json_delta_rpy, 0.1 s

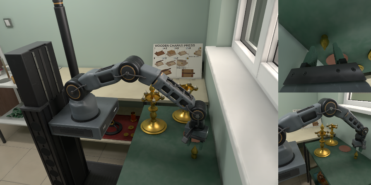R 639 -59 85, 0 0 -100, -95 31 0, 47. Base. Camera 579 -804 757, -22 85 -47, 97 22 -6

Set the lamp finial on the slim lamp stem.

{"arm": {"position": {"x": 0.0, "y": 0.0, "z": -11.7}}}
